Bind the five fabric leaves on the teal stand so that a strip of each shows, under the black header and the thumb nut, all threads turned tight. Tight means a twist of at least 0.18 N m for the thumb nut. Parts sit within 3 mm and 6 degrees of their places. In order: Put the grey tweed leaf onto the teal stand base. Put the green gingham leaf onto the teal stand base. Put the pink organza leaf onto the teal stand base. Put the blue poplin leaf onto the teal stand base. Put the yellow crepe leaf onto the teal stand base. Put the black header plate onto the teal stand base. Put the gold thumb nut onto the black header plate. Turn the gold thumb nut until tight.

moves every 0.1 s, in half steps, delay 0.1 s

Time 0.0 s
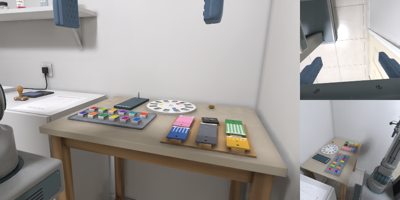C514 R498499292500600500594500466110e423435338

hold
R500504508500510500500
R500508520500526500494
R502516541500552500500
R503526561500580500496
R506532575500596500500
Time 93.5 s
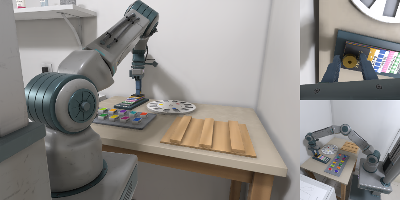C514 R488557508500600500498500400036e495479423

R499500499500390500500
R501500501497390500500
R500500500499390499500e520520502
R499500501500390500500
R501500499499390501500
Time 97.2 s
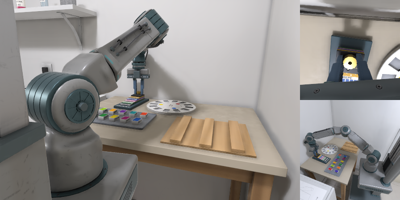C514 R488557508500600500596500472023e502485422

R499498499500610500500
R499498499501610499500
R499498499501610499500e482484499
R499498499501610499500
R499498499503610500500
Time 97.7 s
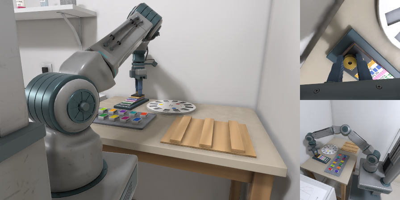C514 R488557508500600500530500405023e497481423

R497498500503610500500
R497498500503604500500e482488502
R497498500500582500500
R497498500500554500513
R497498500501526499500
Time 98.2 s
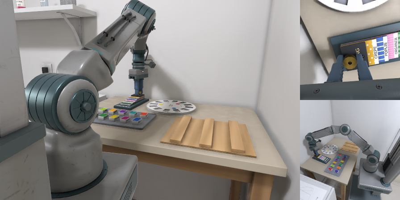C514 R488558508500600500443500418023e492478423

R500498500
R503500500500500500500
R501500501500496500500
R500500500500476500500
R500500500500450500500
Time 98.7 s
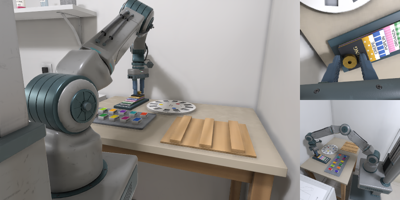C514 R487557508500600500434500425036e491477423

R501500499499422501500
R501500499499402501500e525514499
R500500500500394500500
R501502499500392500500
R497500500497390500500e521520501
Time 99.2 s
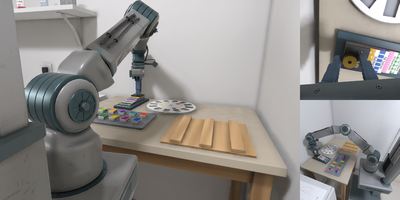C514 R488557508500600500499500400036e495479422

R500500500497390500500
R501500501500390500500
R500500500500390500500
R499500499499390499500e518520501
R500500500497390500500
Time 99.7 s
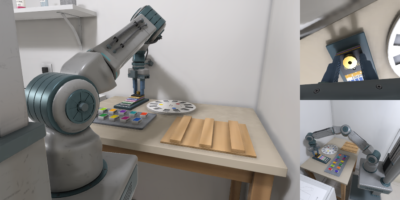C514 R487557508500600500583500444036e500483422

R501502499499390501500
R500500500499390501500
R500500500500390500500e517520502
R500500500500392500500
R500500500500392500500
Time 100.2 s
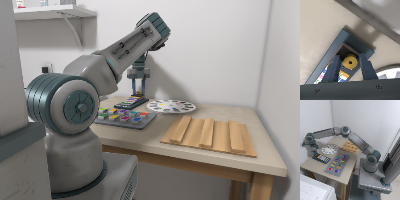C514 R487557508500600500592500539036e504488422

R497500500499390499500e511518503
R500500500499390499500
R501502499499394501500
R500500500499418501500
R499500501500446500500e506512503
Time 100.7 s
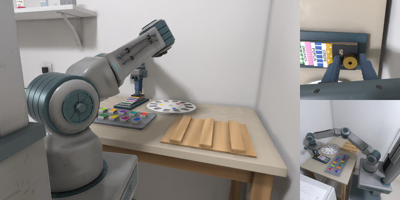C514 R488557508500600500519500598036e508492423

R499500501500474500500
hold
hold
R500500500500500500476
hold
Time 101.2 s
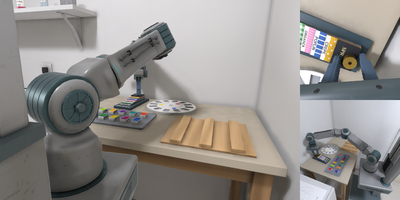C514 R487557508500600500494500600036e508494423

hold
hold
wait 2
R500500500500524500500
R500500500501552499500
R500500500501580499500
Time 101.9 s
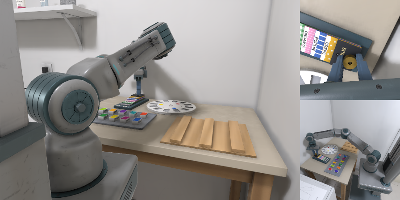C514 R487557508500600500500500600023e508494423

R500500500501598499500e491486497
R500500500501606499500
R500500500501610499500
R500498500501610499500e489482497
R500498500501610499500
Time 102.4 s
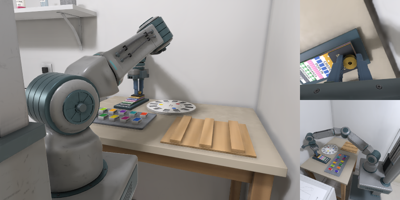C514 R487557508500600500575500566023e505489423

R499498499501610499500
R499498499501610499500e486482498
R499498499501610499500
R499498499501610499500
R499498499501610499500e484484499
